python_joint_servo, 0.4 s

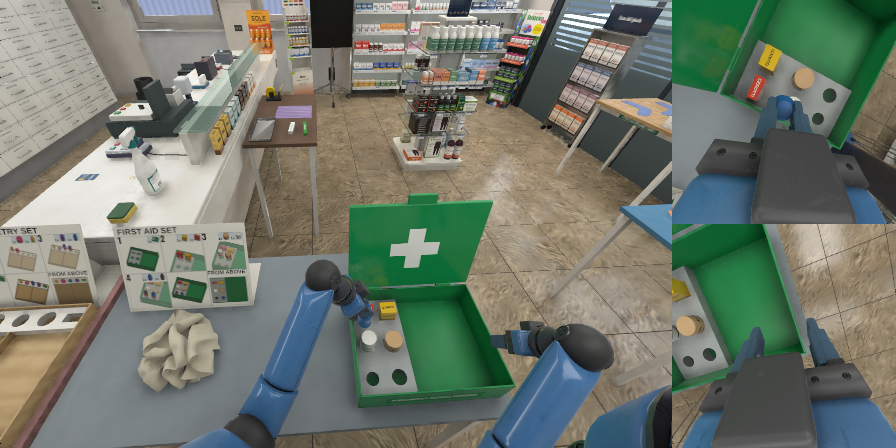R joints 50 -2 129 16 -106 -32, 368 -461 974, 42 -7 -91, -17 -99 0, 62. L joints -31 17 103 21 -97 -37, 485 -116 983, 13 -49 -86, -96 -27 1, 22. Torso joints 716. Base. Camera 113 -7 1647, 73 -6 -68, -8 -100 0
right.servo_j([0.866, -0.035, 2.248, 0.285, -1.856, -0.564])
right.gripper.move(0.062)
left.servo_j([-0.534, 0.305, 1.802, 0.365, -1.700, -0.639])
left.gripper.move(0.022)
torso.move(0.716)
base.move(0.000, 0.000, 0.000)

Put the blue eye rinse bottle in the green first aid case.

left.servo_j([-0.725, 0.254, 1.861, 0.364, -1.709, -0.646])
left.gripper.move(0.013)
